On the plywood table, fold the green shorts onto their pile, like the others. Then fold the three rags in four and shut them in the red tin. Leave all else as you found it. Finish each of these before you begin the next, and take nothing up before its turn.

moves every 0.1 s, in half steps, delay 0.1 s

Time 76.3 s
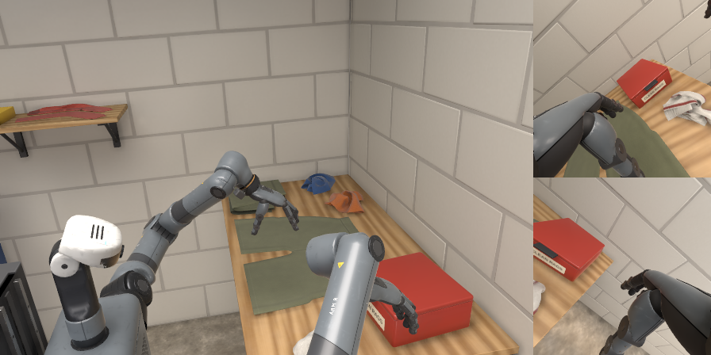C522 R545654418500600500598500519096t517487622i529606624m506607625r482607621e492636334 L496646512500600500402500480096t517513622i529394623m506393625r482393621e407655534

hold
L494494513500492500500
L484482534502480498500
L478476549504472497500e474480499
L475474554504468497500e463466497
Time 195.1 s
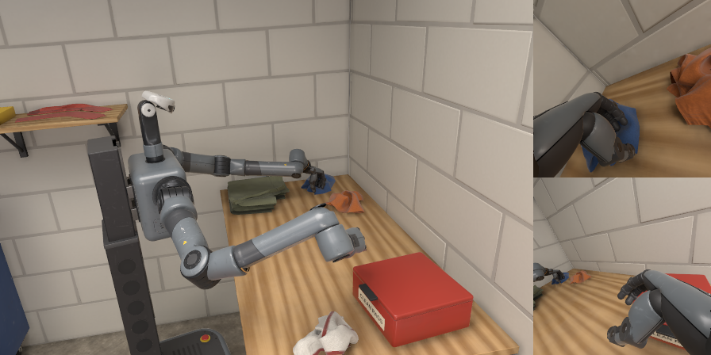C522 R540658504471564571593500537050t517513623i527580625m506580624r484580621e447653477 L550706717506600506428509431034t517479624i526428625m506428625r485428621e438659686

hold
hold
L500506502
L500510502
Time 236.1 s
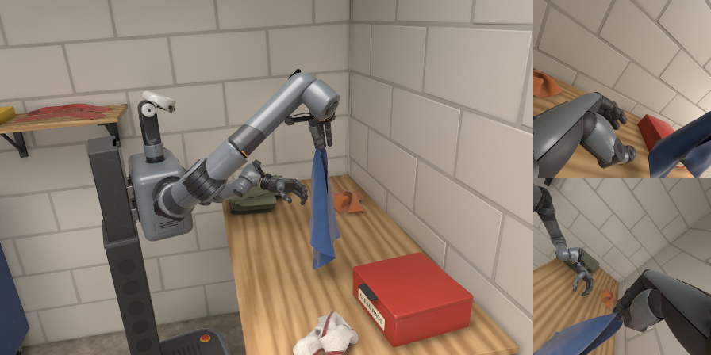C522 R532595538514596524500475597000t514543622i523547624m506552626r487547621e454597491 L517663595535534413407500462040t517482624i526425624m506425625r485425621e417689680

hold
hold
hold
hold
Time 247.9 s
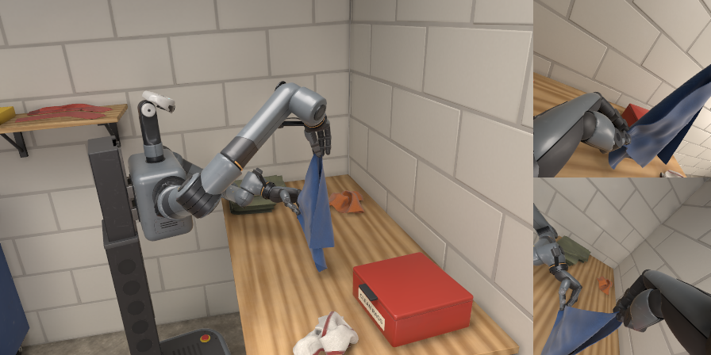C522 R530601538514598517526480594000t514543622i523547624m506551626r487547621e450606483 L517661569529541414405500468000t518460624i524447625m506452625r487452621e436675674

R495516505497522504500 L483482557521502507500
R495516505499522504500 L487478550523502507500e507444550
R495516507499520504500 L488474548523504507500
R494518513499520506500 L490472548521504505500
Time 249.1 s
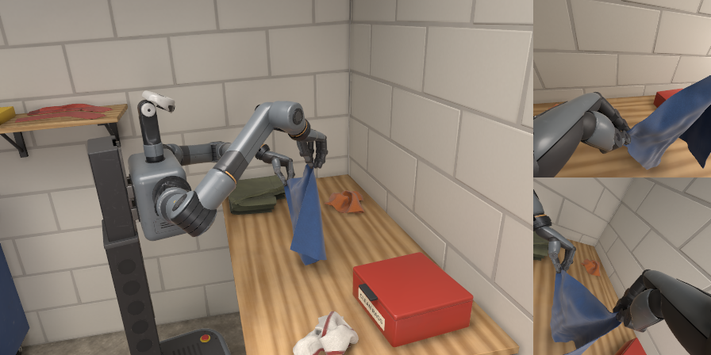C522 R526612546508599510568487572000t514543622i524547624m506551626r487547621e446615478 L509647603516580442403500475000t517460624i524447625m506453625r487452621e434644698

R492516515501520506500 L491470542523504505500
R492516517501520506500 L493470535523504505500
R492518517501520504500 L494470531523504503500
R490518517501522504500 L496468529523504503500
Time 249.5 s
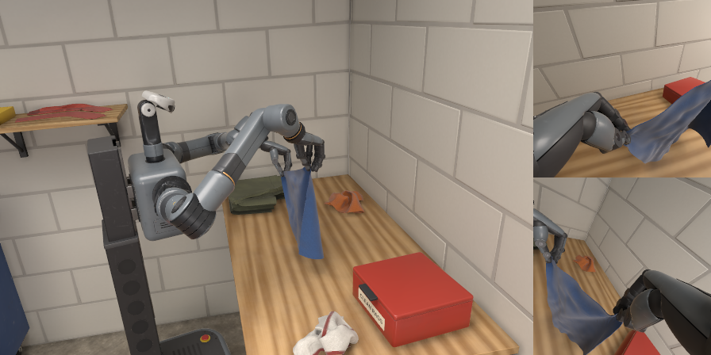C522 R524616550506599509579490561000t514543622i524547624m506551626r487547621e446616477 L507640612511589456403501478000t517460624i524447625m506453624r487452621e433635700

R490518517501522504500 L498466529522504501500
R491516519501520504500 L496468527522504501500
R491516519503520504500 L496470529523504503500
R491518519503522504500 L496470529523504503500t506460477
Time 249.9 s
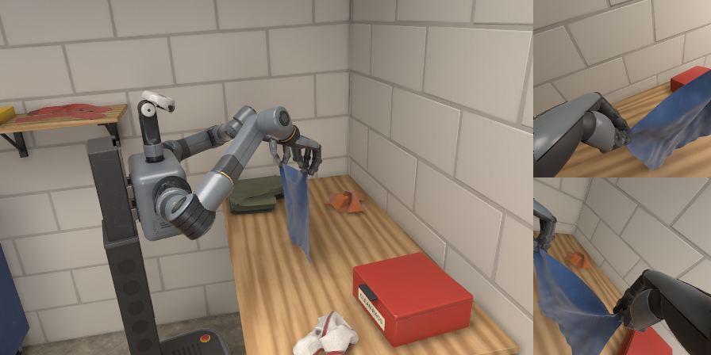C522 R522619554504599509588492548000t514543622i524548624m506551626r487547621e446616477 L506634618509595471402503481000t517460624i524447625m506453624r487452621e434627699

R490518517501522504500 L496470529522504501500
R490518517501522504500 L496468527522504501500
R490518517501520504500 L496468527523504503500
R490516517501518504500 L496472527521504503500
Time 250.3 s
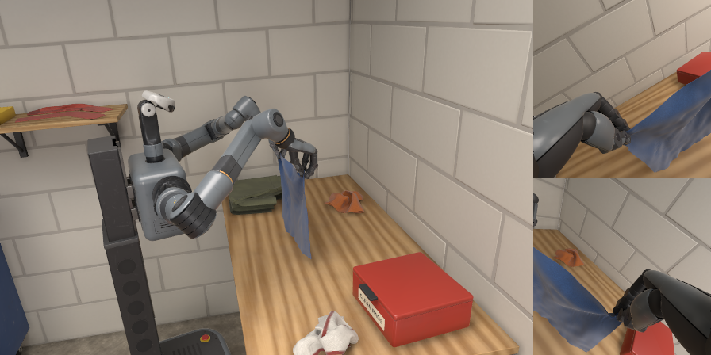C522 R520623558503600510594494533000t514543622i524548624m506551626r487547621e446615478 L505627625507599487401505485000t517460624i524447625m506453624r487452621e434620698

R495510511500512502500 L498482516512502500500
hold
R500500500 L500500502502500500500
L500500500
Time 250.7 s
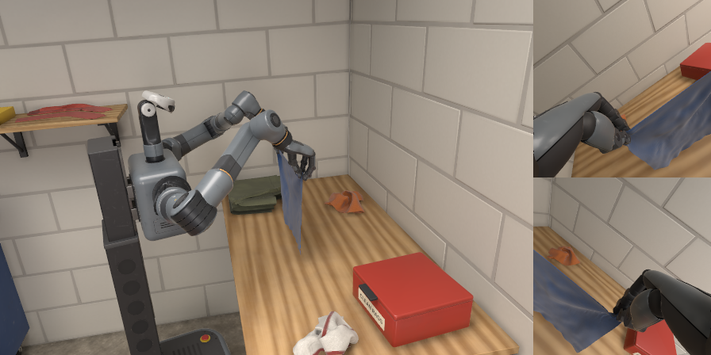C522 R520625559503600510596495528000t514543622i524548624m506551626r487547621e447614478 L505625627507599492401505486000t517460624i524447625m506453624r487452621e433617698

hold
hold
hold
hold
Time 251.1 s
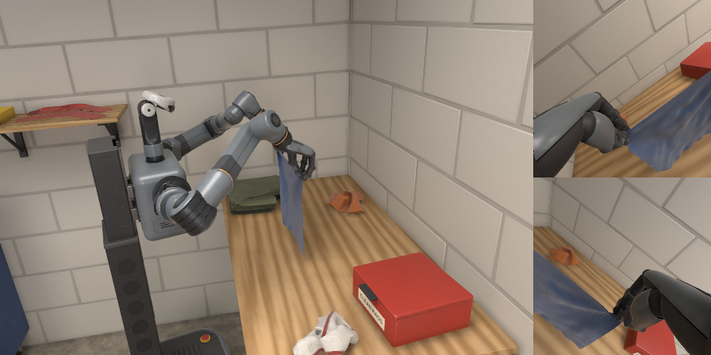C522 R520625559503600510596495528000t514543622i524548624m506551626r487547621e447614478 L505625627507599493401506486000t517460624i524447625m506453624r487452621e433617698

hold
hold
hold
hold
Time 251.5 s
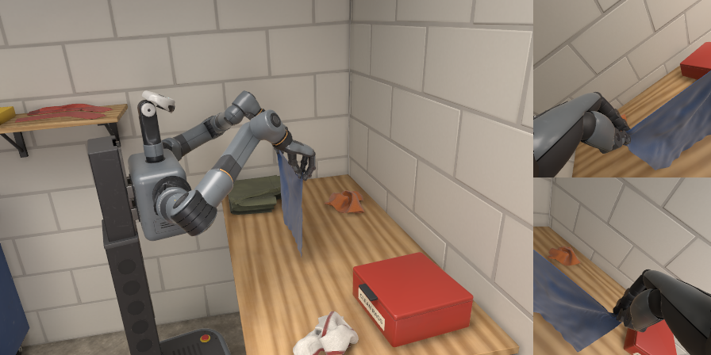C522 R520625559503600510596495528000t514543622i524548624m506551626r487547621e447614478 L505625627507599492401506486000t517460624i524447625m506453624r487452621e433617698

hold
hold
hold
hold
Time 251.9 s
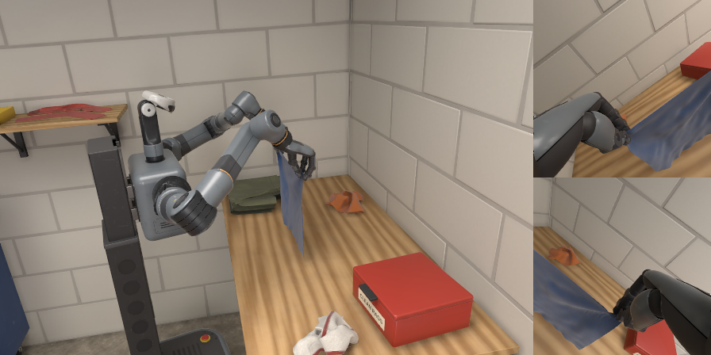C522 R520625559503600510596495528000t514543622i524548624m506551626r487547621e447614478 L505625627507599492401505486000t517460624i524447625m506453624r487452621e433617698

hold
hold
hold
hold
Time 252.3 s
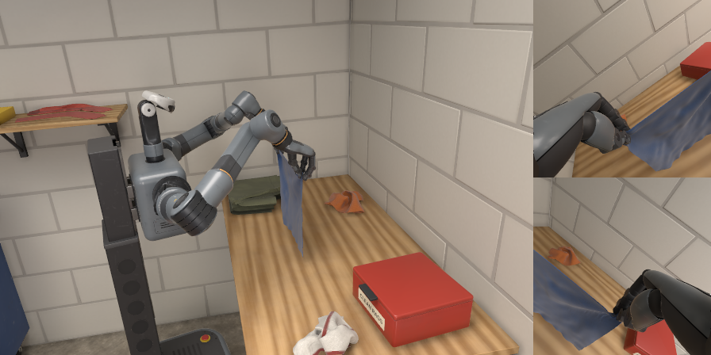C522 R520625559503600510596495528000t514543622i524548624m506551626r487547621e447614478 L505625627507599492401506486000t517460624i524447625m506453624r487452621e433617698

hold
hold
R486512498 L486512498
R471524496 L473524496
R465528495e480528485 L465530493e486508516
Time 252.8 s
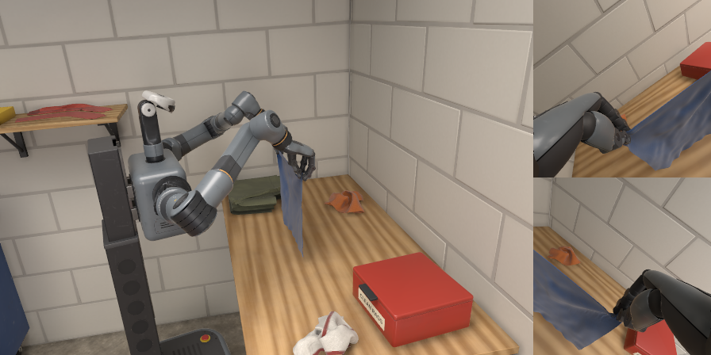C522 R518627559502600510596495528000t514543622i524548624m506551626r487547621e445617477 L503627627507599492401505486000t517460624i524447625m506453624r487452621e432619699

R469528494e480526485 L469528492
R486530498500502498500e485516490 L485530496
R504532503502500498500e491512493 L504534501500500498500
R519536506502500498500 L519536504499500496500
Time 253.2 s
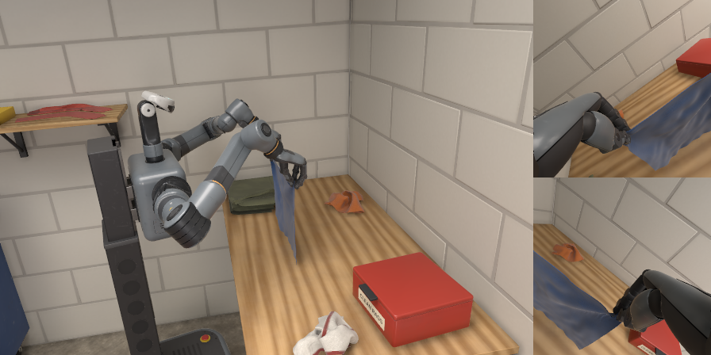C522 R513633558504599510596493527000t514543622i524548624m506551626r487547621e442621475 L499633626507599493401506486000t517460624i524447625m506453624r487452621e430621702

R523536505501500496500 L523536505501500496500
R523536505501500496500 L525536505501502496500
R525536505501500496500 L525534505499502494500
R527532506501500496500 L527532506499500494500
